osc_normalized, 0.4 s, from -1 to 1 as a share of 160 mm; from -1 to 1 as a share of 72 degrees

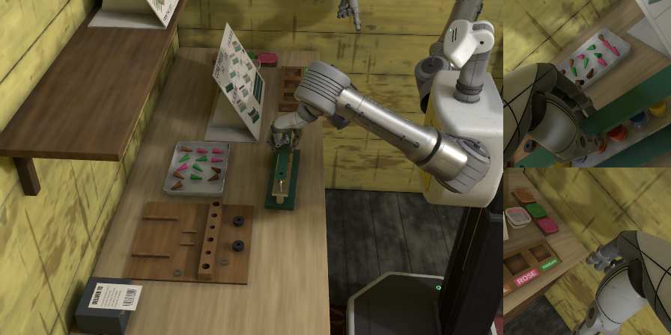R 347 -610 331, 0 0 -100, 42 -91 0, 104, tips 9 -10 133, 25 112 135, 7 113 135, -11 113 131. L 529 -96 127, 0 0 -100, -100 1 0, 24, tips 15 -30 134, 25 -70 136, 6 -70 135, -11 -47 60. Base. Camera 447 1370 1189, 10 -78 -61, -99 -12 0

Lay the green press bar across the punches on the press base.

[0.000, 0.000, 0.000, 0.000, 0.000, 0.000, -1.00, 0.000, 0.000, 0.000, 0.000, 0.000, 0.000, 0.000, 0.000, 0.000, 0.000, 0.000, 0.000, 0.003, 0.004, -0.060, -0.012, -0.001, -0.007, 0.82, 0.000, 0.000, 0.000, 0.000, 0.000, 0.000, 0.000, 0.000, 0.000, 0.000, 0.000, 0.000, 0.000, 0.000, 0.000]
